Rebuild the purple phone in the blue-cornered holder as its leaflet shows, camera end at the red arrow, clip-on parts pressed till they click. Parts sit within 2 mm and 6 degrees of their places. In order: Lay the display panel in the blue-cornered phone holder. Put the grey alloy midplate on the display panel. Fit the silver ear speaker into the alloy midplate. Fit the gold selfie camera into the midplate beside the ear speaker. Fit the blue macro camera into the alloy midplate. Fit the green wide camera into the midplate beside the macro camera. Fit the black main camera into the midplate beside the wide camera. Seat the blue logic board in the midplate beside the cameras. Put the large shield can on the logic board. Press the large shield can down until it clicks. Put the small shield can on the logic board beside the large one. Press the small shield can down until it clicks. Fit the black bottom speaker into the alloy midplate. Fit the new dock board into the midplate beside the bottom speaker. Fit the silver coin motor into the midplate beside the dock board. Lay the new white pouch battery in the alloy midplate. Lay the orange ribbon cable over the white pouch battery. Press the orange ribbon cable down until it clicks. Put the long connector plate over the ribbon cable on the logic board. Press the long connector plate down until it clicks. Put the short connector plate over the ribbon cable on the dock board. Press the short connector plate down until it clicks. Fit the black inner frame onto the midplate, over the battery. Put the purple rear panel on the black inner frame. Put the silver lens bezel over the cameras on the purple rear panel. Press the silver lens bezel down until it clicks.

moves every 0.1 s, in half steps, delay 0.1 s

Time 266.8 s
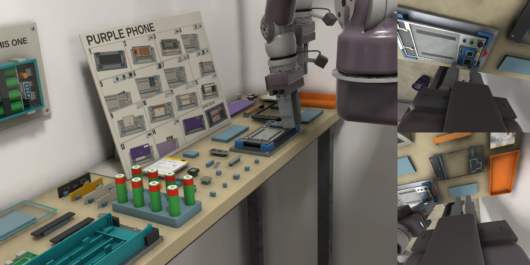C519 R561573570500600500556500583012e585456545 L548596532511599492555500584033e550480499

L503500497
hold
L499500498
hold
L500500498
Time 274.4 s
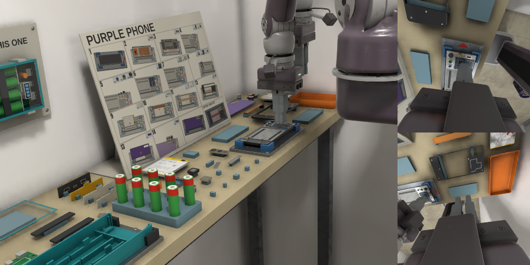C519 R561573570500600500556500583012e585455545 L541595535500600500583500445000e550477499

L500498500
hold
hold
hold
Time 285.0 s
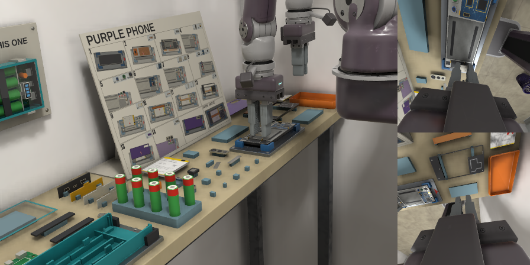C519 R561573570500600500556500583012e585456545 L528594514499600499583500445017e539470489

L563502580
L556506572
L544506556
L532506539
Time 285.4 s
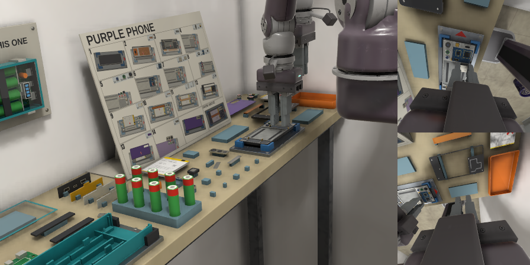C519 R561573570500600500556500583012e585456545 L541595531499600499583500445017e549475497

L519504523
L508502508502500499500
L504500501
hold
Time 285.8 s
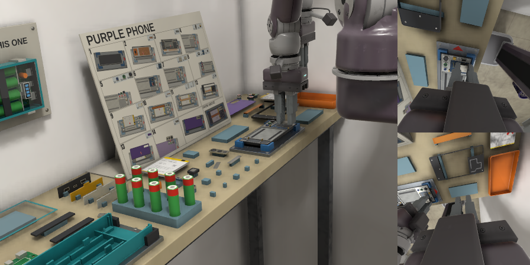C519 R561573570500600500556500583012e585456545 L545596535500600500583500445017e552478500

hold
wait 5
L499498496
hold
hold
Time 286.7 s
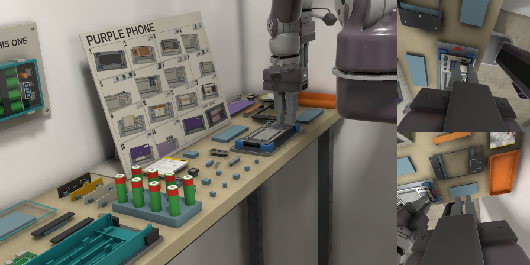C519 R561573570500600500556500583012e585456545 L545596535500600500583500445017e552478499

hold
L500500498
L501502496
L501502496
L501502496
hold
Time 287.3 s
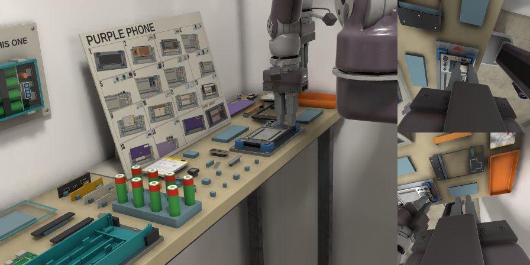C519 R561573570500600500556500583012e585456545 L545597535500600500583500445017e552478500

L500500498500500500510
L500498498500500500504
hold
L500496498
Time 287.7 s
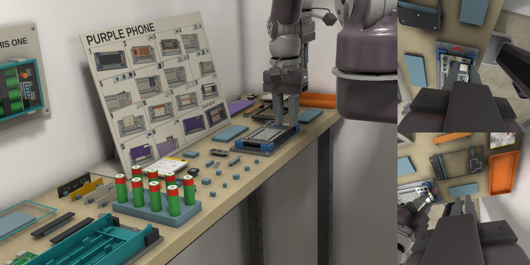C519 R561573570500600500556500583012e585456545 L545597535500600500583500445021e552478500

L498494500
L491494504
L485496509
L486500507
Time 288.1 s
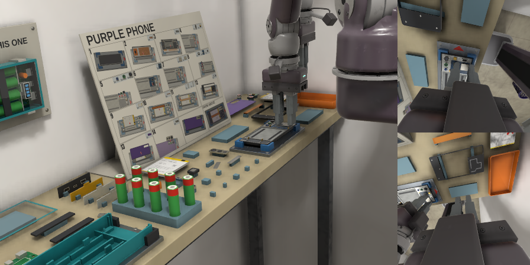C519 R561573570500600500556500583012e585456545 L544596535500600500583500445021e551478500

L491502504
L496504501
L498506500
L500508498
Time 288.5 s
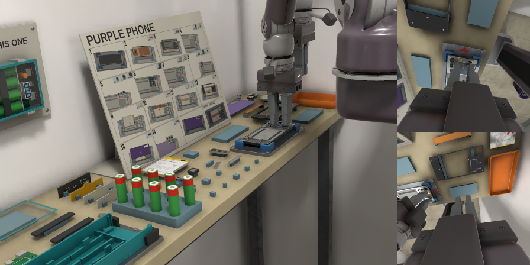C519 R561573570500600500556500583012e585456545 L541597537500600500583500445021e550479500

L500508498
L500510498
L500512498
L501512496
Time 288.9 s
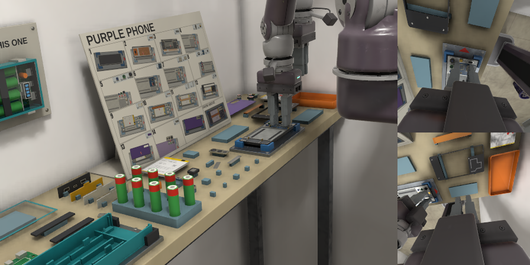C519 R561573570500600500556500583012e585456545 L541597537500600500583500445021e550480501

hold
L500512498
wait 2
L500502498
L500494498
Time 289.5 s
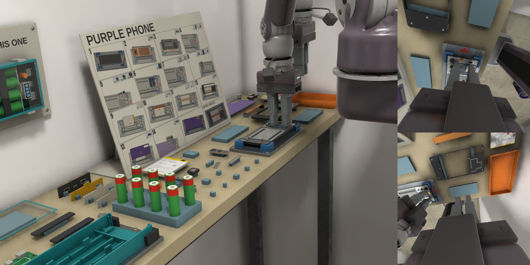C519 R561573570500600500556500583012e585456545 L541597537501600500583499445021e550480501

L500486498
L501474496
L501452494
L496434491500498500503
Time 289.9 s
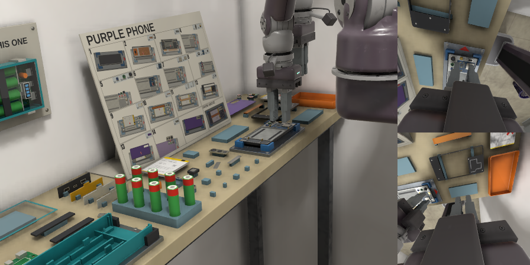C519 R561573570500600500556500583012e585456545 L541595537500600500583500445021e550478499

L482432475500494500500
L463442458500492500500
L445462441500490500500
L432480427498490500500
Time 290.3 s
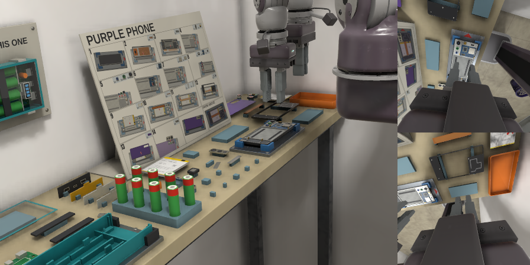C519 R561573570500600500556500583012e585456545 L535580531500600501586500448024e549467491

L425492420498490500500
L424498417500490502500
L425498420500490502500
L425498420498490501500
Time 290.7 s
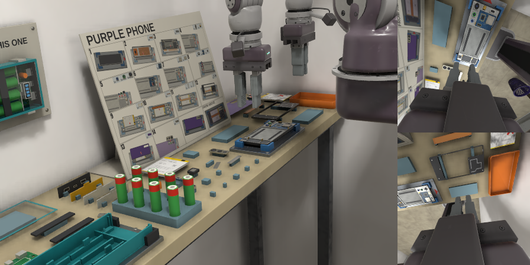C519 R560573570500600500556500583012e585456545 L519578514500600501589500455024e539462481

L424500417498490501500
L423500419498490501500
L423500419498490501500
L424500417500490502500
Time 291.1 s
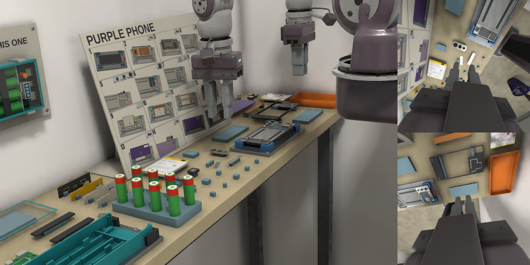C519 R561573570500600500556500583012e585456545 L502578497501600501592499462024e529460472

L425500420500490502500
L423498419498490501500
L423498419498490501500
L423500419498490501500
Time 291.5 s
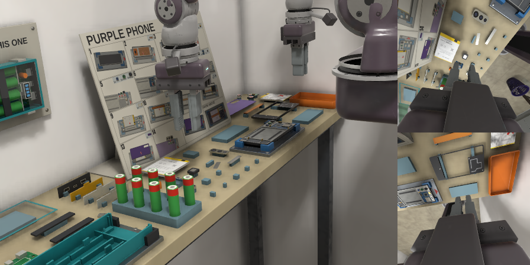C519 R560573570500600500556500583012e585456545 L486578479501600501595499469024e520461462

L423500419497490503500
L425498420497490503500
L425498420500490502500
L425500420500490502500
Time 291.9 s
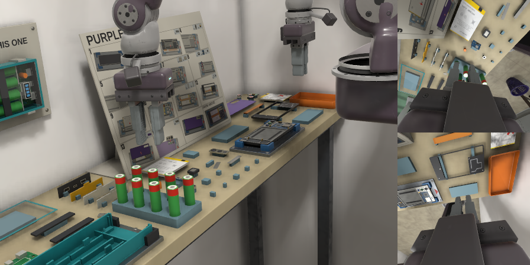C519 R560573570500600500556500583012e585456545 L469578462501600501597500476024e511464451

L429500422498490501500
L433502430498492501500
L444510443500492502500
L459522457500490502500
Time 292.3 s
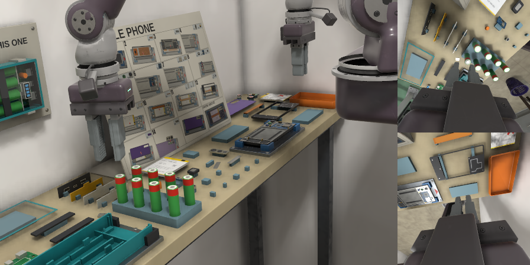C519 R560573570500600500556500583012e585456545 L454579446501600501598499483024e503469442

L476536471
L487546484498496501500
L495550495
L500548498
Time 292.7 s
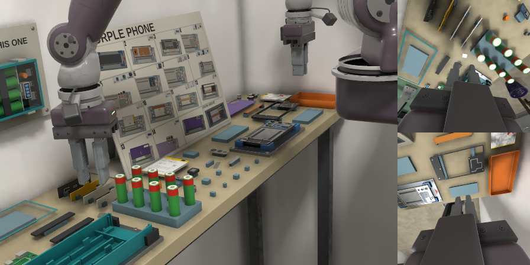C519 R560573570500600500556500583012e585456545 L449588441501600500599499487024e497477438

L502536499
L502524499
L502514500
hold
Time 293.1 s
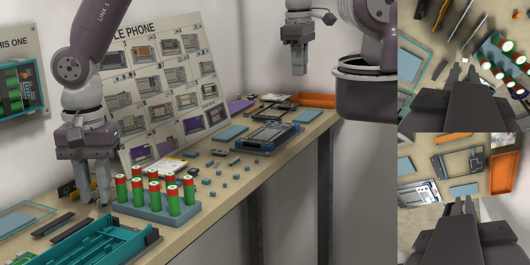C519 R560573570500600500556500583012e585456545 L449595440501600500599499487024e494483439

L502500500
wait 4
L504498501
hold
hold
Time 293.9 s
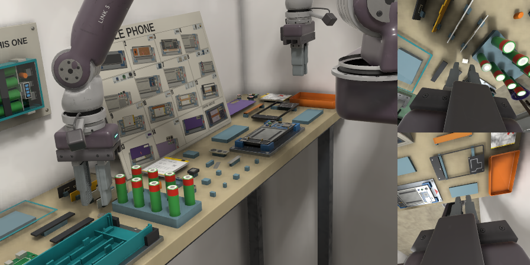C519 R560573570500600500556500583012e585456545 L449596441500600500599500487024e494484439

hold
L502498500
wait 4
R504498501
hold
hold
R502500500
